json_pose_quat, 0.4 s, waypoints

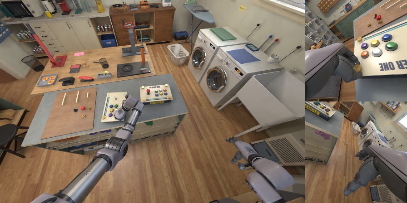R 398 -420 194, 0 0 -100, 100 0 0, 96, tips 15 -12 123, 26 105 124, 5 106 125, -16 106 122, -40 102 103. L 525 339 74, 2 7 -100, 63 -78 -4, 21, tips 15 -27 124, 22 -63 126, 5 -64 126, -11 -40 66, -27 -38 59. Base. Head 11 57. Camera 228 14 855, 53 11 -84, 20 -98 0
{"right": {"position": [0.398, -0.420, 0.194], "rotation": [0.001, -0.707, -0.707, 0.000], "gripper": 0.096, "thumb": [0.015, -0.012, 0.123], "index": [0.026, 0.105, 0.124], "middle": [0.005, 0.106, 0.125], "ring": [-0.016, 0.106, 0.122], "little": [-0.040, 0.102, 0.103]}, "left": {"position": [0.525, 0.339, 0.074], "rotation": [0.027, -0.943, -0.332, -0.021], "gripper": 0.021, "thumb": [0.015, -0.027, 0.124], "index": [0.022, -0.063, 0.126], "middle": [0.005, -0.064, 0.126], "ring": [-0.011, -0.040, 0.066], "little": [-0.027, -0.038, 0.059]}, "base": [0.000, 0.000, 0.000], "head": [0.200, 0.999]}

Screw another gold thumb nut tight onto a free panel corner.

{"right": {"position": [0.398, -0.421, 0.194]}, "left": {"position": [0.525, 0.338, 0.074], "rotation": [0.018, -0.997, 0.061, -0.035], "gripper": 0.001, "thumb": [0.022, -0.080, 0.094], "index": [0.020, -0.038, 0.114], "middle": [0.005, -0.040, 0.112], "ring": [-0.011, -0.040, 0.063], "little": [-0.027, -0.038, 0.056]}, "head": [0.197, 1.000]}
